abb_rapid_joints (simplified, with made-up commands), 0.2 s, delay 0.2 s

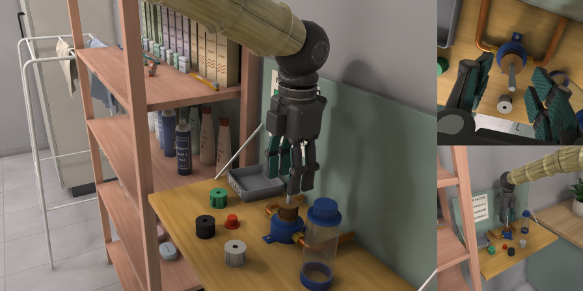R joints 136 30 8 75 -30 -64 5, 855 -497 132, 0 1 -100, -11 -99 -1, 54. Torso joints 555. Camera 404 -951 482, 50 76 -42, 84 -55 0
MoveAbsJ [135.9,29.5,8.1,74.5,-29.8,-63.5,5.4], v10, fine, tool0;
g_MoveTo 53.9;
Set_torso [555.4];

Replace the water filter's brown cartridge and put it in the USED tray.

MoveAbsJ [132.7,29.6,7.7,75.4,-29.9,-58.9,5.5], v100, fine, tool0;
